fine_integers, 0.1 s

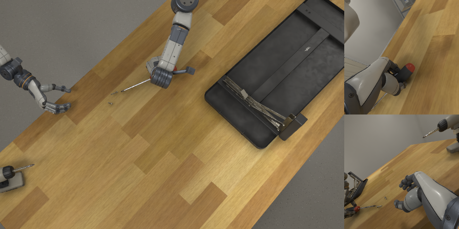R 473 -88 68, -4 93 -36, 100 5 0, 40, tips 15 19 124, 21 74 125, 4 75 126, -12 75 122, -28 77 109. L 374 265 20, 0 0 -100, 99 16 0, 10, tips 14 -33 123, 17 -60 124, 3 -56 124, -12 -55 121, -29 -57 108. Camera 956 315 1205, -33 -2 -94, 4 100 -3
47342,-8772,6847,-14356,-15084,-9818,4012,1517,1935,12439,2084,7429,12507,404,7465,12574,-1223,7503,12165,-2759,7679,10928,37426,26543,1957,-20399,-23857,61,1005,1400,-3299,12258,1689,-5959,12368,323,-5649,12409,-1249,-5496,12113,-2873,-5653,10813

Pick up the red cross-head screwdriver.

47320,-8775,6862,-14353,-15088,-9822,4033,1522,1906,12443,2132,7434,12518,326,7441,12529,-1226,7530,12161,-2753,7747,10930,37385,26519,1997,-20380,-23919,7,0,1309,-6427,10846,2018,-3763,11425,481,-4587,11862,-1196,-5236,11991,-2770,-5443,10743
